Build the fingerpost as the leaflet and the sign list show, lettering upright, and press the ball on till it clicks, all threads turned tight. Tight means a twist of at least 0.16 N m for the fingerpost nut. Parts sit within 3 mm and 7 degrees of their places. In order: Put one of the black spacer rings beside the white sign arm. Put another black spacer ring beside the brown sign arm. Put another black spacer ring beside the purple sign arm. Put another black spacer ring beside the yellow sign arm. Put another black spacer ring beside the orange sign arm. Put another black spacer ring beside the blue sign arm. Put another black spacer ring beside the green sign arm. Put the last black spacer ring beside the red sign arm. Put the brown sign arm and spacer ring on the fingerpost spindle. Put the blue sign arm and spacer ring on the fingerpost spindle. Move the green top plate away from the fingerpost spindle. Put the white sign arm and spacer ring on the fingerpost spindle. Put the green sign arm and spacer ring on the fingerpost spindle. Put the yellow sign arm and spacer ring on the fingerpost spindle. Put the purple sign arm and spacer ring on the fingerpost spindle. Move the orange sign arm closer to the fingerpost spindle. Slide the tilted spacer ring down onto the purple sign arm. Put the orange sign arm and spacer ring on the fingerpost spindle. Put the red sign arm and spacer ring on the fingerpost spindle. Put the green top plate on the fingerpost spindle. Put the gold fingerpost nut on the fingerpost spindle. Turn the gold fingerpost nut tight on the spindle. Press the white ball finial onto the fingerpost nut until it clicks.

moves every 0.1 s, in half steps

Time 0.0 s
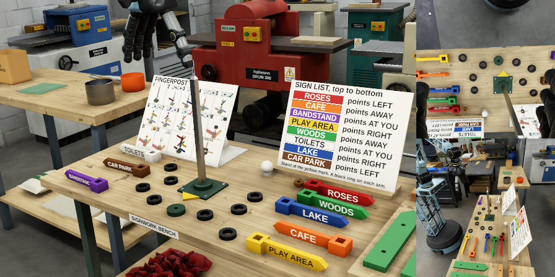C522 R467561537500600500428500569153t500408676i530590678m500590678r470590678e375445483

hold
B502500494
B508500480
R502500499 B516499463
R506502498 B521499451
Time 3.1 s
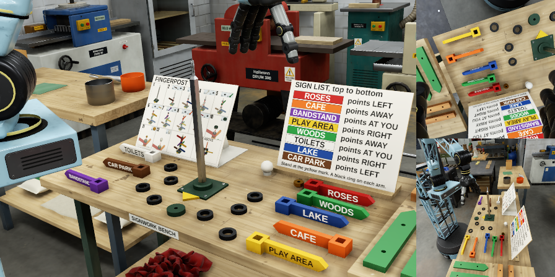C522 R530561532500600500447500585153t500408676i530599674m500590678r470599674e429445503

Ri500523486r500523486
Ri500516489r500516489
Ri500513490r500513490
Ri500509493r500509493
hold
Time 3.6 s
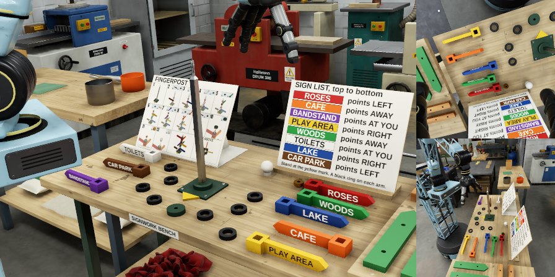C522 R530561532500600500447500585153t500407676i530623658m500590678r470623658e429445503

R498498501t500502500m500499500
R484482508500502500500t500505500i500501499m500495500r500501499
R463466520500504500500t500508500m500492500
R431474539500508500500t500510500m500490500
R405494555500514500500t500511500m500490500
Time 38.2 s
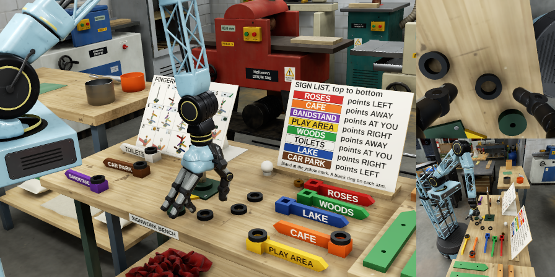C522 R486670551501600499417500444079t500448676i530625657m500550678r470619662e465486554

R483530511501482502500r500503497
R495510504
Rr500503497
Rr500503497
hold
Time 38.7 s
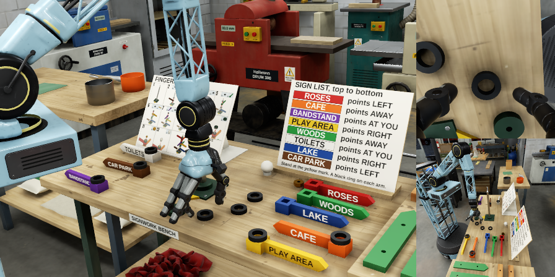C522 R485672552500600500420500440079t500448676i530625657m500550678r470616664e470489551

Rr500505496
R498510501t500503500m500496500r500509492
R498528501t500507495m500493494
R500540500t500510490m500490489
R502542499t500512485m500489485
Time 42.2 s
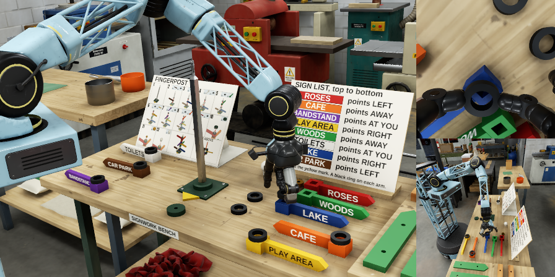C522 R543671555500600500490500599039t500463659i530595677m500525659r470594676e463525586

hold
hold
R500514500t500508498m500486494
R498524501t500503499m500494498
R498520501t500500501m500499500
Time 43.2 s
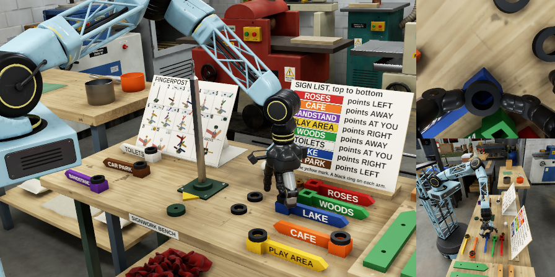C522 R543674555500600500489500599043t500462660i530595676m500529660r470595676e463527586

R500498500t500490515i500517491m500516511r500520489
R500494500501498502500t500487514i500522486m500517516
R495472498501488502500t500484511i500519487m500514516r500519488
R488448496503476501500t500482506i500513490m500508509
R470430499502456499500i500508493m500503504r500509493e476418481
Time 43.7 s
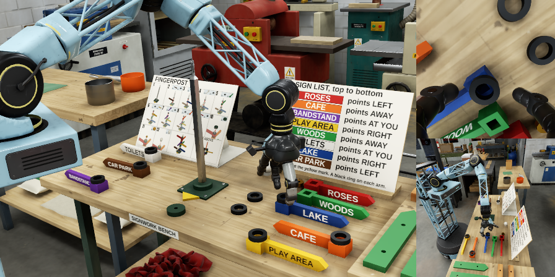C522 R541665555500600500477500597080t500447677i530622660m500550678r470621660e461521586

R449430502500438500500t500495500r500504496
R433454504501428502500t500501499i500504496
R425480505499426503500i500503497r500503497
R423504506499426503500t500503500i500503497r500505496
R424520507498426501500t500503500i500503497
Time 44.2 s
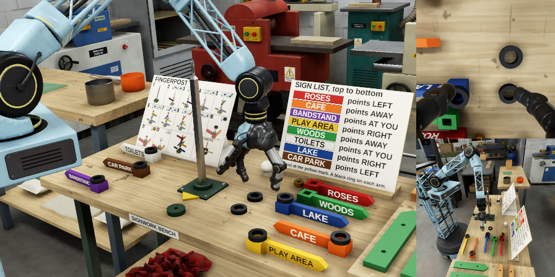C522 R523658556500600500422500562081t500446676i530619662m500550678r470623659e453501581

R427538506498428501500t500503500i500503497
R434552506501430502500i500503497r500501499
R453562505501442502500i500503497
R473560502501458502500
R485538501501478502500
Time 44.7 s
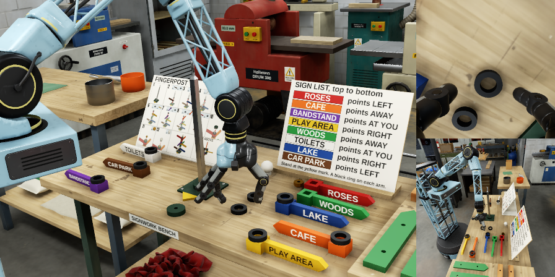C522 R510672557500600500401500515079t500448676i530616665m500550678r470625657e458500575

R494512502500494500500
hold
R500500500i500506495
hold
hold
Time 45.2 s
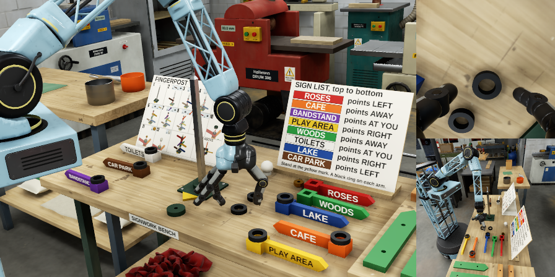C522 R510672557500600500401500514079t500448676i530618663m500550678r470625657e459501575

R498518501t500504500i500507493m500497500
R498538501t500507495m500493495
R500546500t500510490m500490489
R500540500t500511485m500489485e529526491
R498530501t500512486m500489487
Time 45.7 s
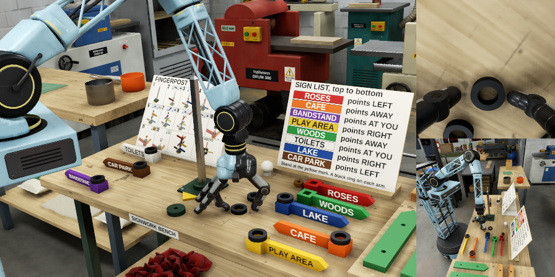C522 R510680557501600500401501515059t500456665i530619662m500537666r470625657e464506575

R496526500t500512490m500490491
Rt500510495m500496496
R496512500m500497499
Rt500504503m500495498r500499501
Rt500503508i500501499m500483494r500496504
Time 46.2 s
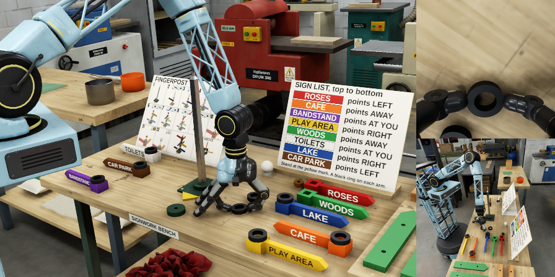C522 R510682557500600500401500515042t500466658i530620661m500531659r470625657e465508575

Rt500510506i500498502m500474488r500493506
R500502500t500513503i500494505m500472486r500492507
R506482500t500512501i500493506m500471487r500490508
R520456501501504502500t500512494i500492506m500474490r500492506
R549434501501514502500t500516487i500494504m500475489r500493505
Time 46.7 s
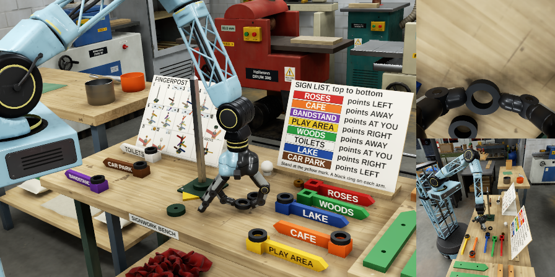C522 R512675558500600500401500517040t500464664i530612668m500526660r470612668e463505575

R575430501500524500500i500495503
R596444506498532501500t500514490m500478489r500497502
R607460511498538501500t500512494i500495503m500478490r500497502
R611478518500542500500t500511495i500494503m500479490
R615494521499542498500i500494503m500480491e531564510
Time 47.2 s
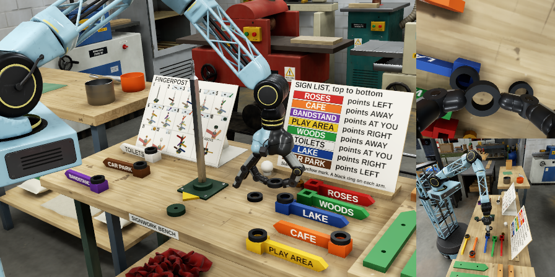C522 R539664561499600500412499548039t500464659i530604672m500526660r470607671e461511581

R613508521499538498500t500511496i500495502e541572502
R603518519501532497500i500495502m500481492e544576496
R578530513501522497500t500511496i500495502
R550536509501512497500i500495502
R523526504
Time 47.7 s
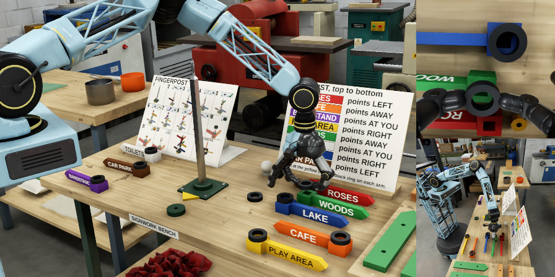C522 R560671565499600499425500566039t500464659i530596675m500526660r470607671e470529581

R508510499501502497500
R502500499
hold
hold
hold
R497514499t500505498m500490496
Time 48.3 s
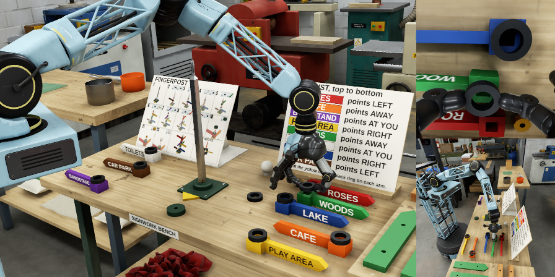C522 R560671565500600500425500566039t500464659i530595676m500526660r470607671e471530581

R497526499t500501500m500499500
R498522501t500500501m500501500
Rt500500501
R498504501t500499502
Rt500499503m500500499
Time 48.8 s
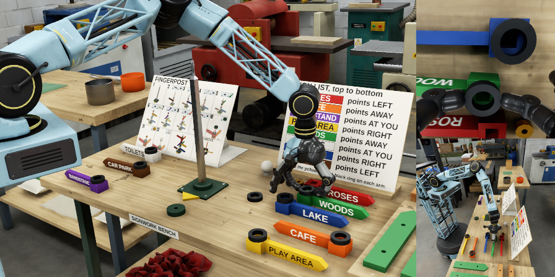C522 R560674564501600499425501566043t500463659i530595676m500529660r470607671e471532581

Rt500494510i500502499m500504500r500501499
R500502500t500491514i500514493m500512507r500509493
R500500500t500488516i500520489m500515513r500510493
R498498501501498502500t500484512i500517490m500518517r500512491
R496480500501494504500t500480509i500516489r500511491
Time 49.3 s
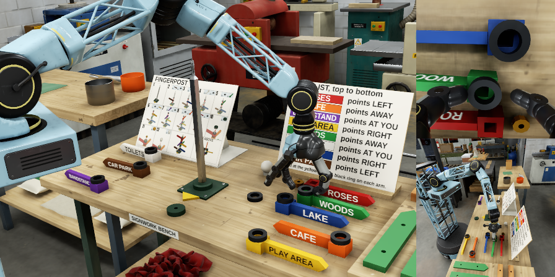C522 R559671565501600499424502565064t500461671i530613666m500548675r470618663e470530581

R491456499501484504500t500481505i500512491m500505506
R469434503501466504500t500488500m500500501r500505496
R443424513501448502500t500497500i500504496r500505496
R424448520501438502500t500501500r500505496e456410495
R416478521501434502500t500503500i500502498r500503497e461424493
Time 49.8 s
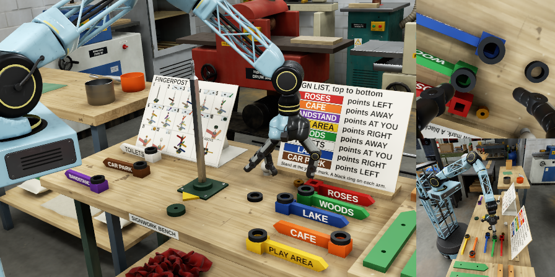C522 R547657567500600500405500530083t500444676i530621660m500550678r470623659e462513580

R413506524499434503500i500504496e467446498
R414522528498434501500t500504500
R419542529498436501500
R426554526499440503500i500503497
R445562519499454503500
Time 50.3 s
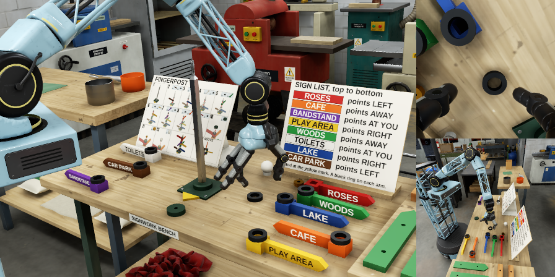C522 R526666574500600500404500472079t500448676i530621660m500550678r470624657e457504580

R468556512501470502500
R487536505500484500500
Ri500503497
hold
hold
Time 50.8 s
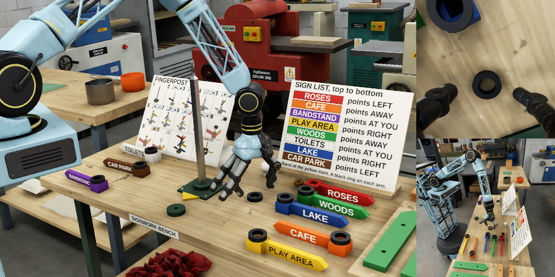C522 R523672575500600499407500463078t500448676i530620661m500550678r470624657e459507580

R499518498t500502500i500505496m500498500
R497536499t500505497m500495497
R498546501t500509492m500491492
R500540500t500511487m500489487
R497532499t500511484m500489485
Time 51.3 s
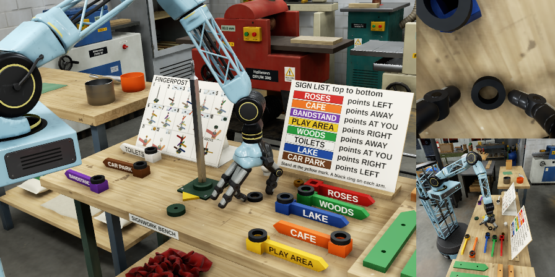C522 R524679575502600500407501463062t500454667i530625657m500539668r470624657e462512580

R495528498t500514488m500489489
R493520498500500504500m500491495
R493512498m500497499
Rt500504500m500496500
Rt500503506i500498502m500490496r500497502
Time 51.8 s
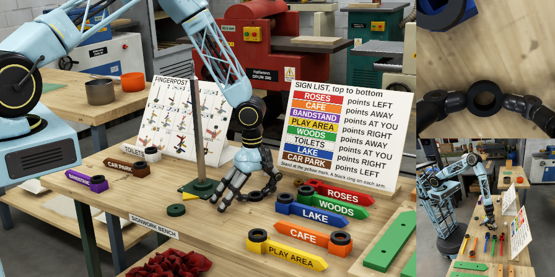C522 R523682575500600500407500463041t500466657i530625657m500529659r470624657e464514580

Rt500506508i500494505m500481492r500493506
R502498499t500514504i500493506m500473486r500493506
R509474501500502500500t500512502i500492506m500476488r500492506
R526448505498506501500t500512497i500492506m500475490r500492506
R560432512498510501500t500516486i500492506m500476491r500492506e485486506
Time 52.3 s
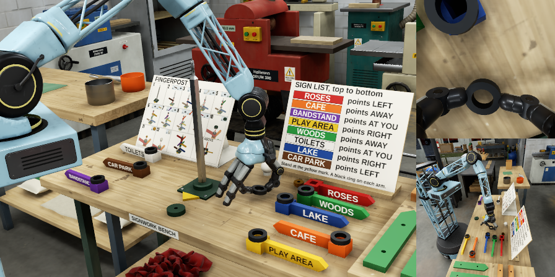C522 R526674576500600500406500465039t500464665i530615665m500526659r470614666e461511580

R591434519501516502500t500517485i500492505r500492505
R615450516501520502500t500515487i500492505r500492505
R621466514500522500500t500513492i500492505m500477491r500492505
R623488509500522500500t500509495i500492505m500482493r500492505
R621506503499520498500t500506497i500492505m500485495r500492504
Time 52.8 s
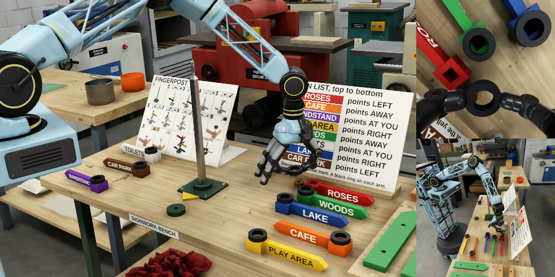C522 R557665580499600500401499484038t500465657i530603673m500527661r470602673e467520580

R592530500499514498500t500505498i500494503m500489496r500494503
R558540500t500504498m500491497r500496502
R525530499503502497500t500508497i500499500m500487495
Rt500510496i500498500m500484493r500498501
R500500500i500497501
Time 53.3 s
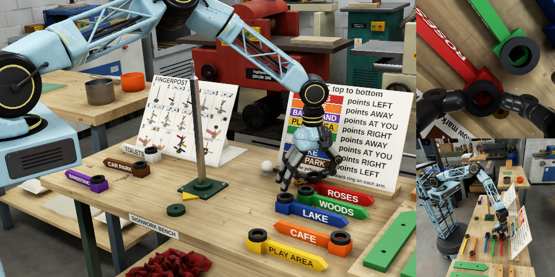C522 R568671580500600500401500488039t500464657i530597675m500526661r470597676e475533577

Rr500498500
R500504500500500500500t500508498m500488496r500499500
R498512501t500503499i500501500m500496499r500501500
R496522501t500500501m500500501
R498518501m500501500
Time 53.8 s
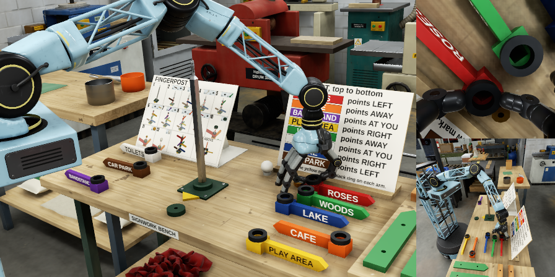C522 R567674580500600500401500488041t500464658i530597676m500527661r470597676e475535578

Rt500499501
Rt500499502m500501500
Rt500497506m500503500
Rt500492511i500509495m500509501r500509495
R497500499t500489516i500517490m500517511r500515491
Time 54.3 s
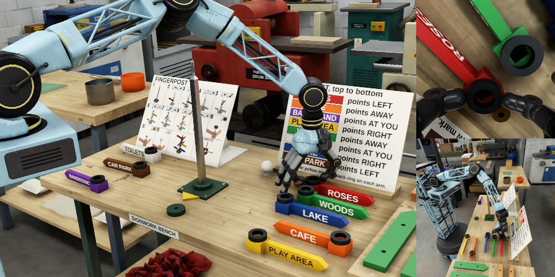C522 R568673580501600500401501488047t500463662i530600674m500533661r470600674e475535578

R497500499t500485515m500517516r500516490
R500498500t500482511i500516489m500508513r500516489
R500480500t500479507i500513490m500507508r500515489e500484494
R497456503t500480503i500510492r500511491
R484440515t500492500i500507495
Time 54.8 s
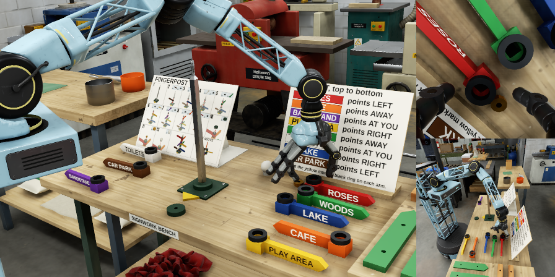C522 R567665581501600500401501488085t500442676i530622659m500550678r470623659e473529577

R472444528t500500499r500502498
R479472523t500503500r500505496
Rt500504500r500505496
R501498497t500504500i500501499r500504496
Rr500501499
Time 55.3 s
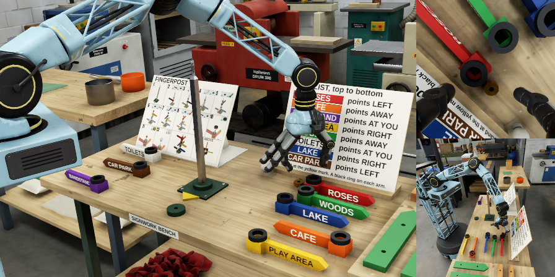C522 R563660584500600500401500488083t500445676i530623658m500551678r470623658e469524580

Rt500503500i500502498r500501499
Rr500503497
Rt500499501i500500499m500502500r500502498
R500500500t500489503i500493505m500512502r500493505
Rt500477504i500481513m500526502r500483512
Rt500467501i500480513m500529501r500474516
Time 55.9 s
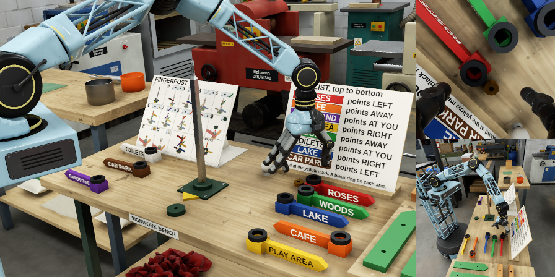C522 R563660584500600500401500488112t500433679i530607671m500568681r470609670e469524580

Rt500469498i500479511m500528498
Rt500481497i500489505r500491504
Rt500490497i500496500m500510498r500501499
hold
Rr500506496
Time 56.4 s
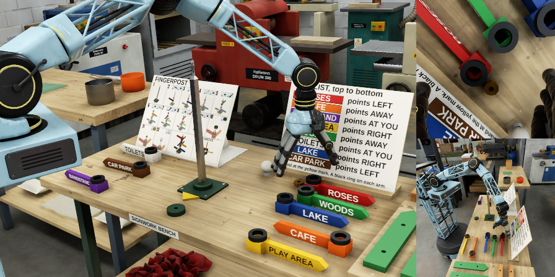C522 R563660584500600500401500488153t500408676i530589679m500591678r470589681e469524580

R496486506t500502499i500499498m500496500r500498497
R487462516500502500500t500506499i500494499m500493500r500495497
R468440534502510499500t500509500i500490500m500490500r500491498
R444434555504522500500t500510500i500490500m500490500r500493498
R430440574504534500500t500510500i500490500m500489500r500492499
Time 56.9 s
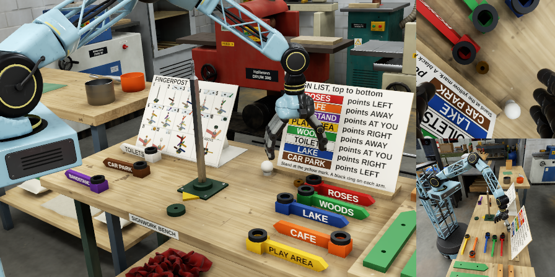C522 R555648593501600502400501499137t500418676i530579679m500578679r470579679e461515583

R421448579504540500500t500509499i500490499m500489499r500491499e422452536
R413458582506544500500t500507499i500489499m500490499r500490499
R412464578508546499500t500506500i500489500m500490500r500490500
R408470580508548499500t500506500i500489500m500490500r500489500
R403474577507552497500t500507500i500489500m500489500r500489500
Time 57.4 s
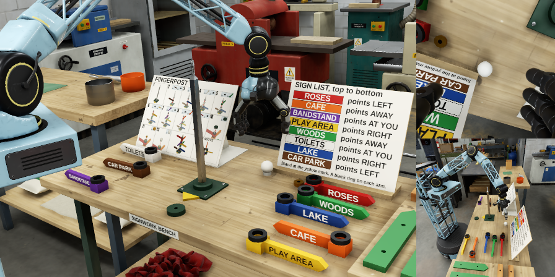C522 R531638614504600508409500541112t500428676i530562678m500563678r470564678e438504592

R400478574507554497500t500509500i500489500m500488500r500488500
R396482569507556497500t500509500i500489500m500488500r500488500
R396488563507556495500t500510500i500488500m500488500r500488500
R395494555504554494500t500510500i500495500m500495500r500495500
R394500547504552494500t500510500i500495500m500495500r500495500e379498524
